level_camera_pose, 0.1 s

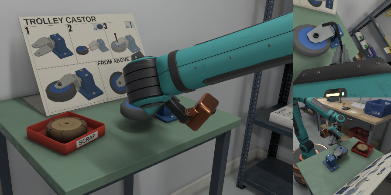R 66 268 754, 26 43 87, 66 -73 17, 6. Camera 1216, 1 34 94, 100 -4 0
R517567438526543587566427517006

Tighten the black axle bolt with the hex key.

R517563442513522597537409516000
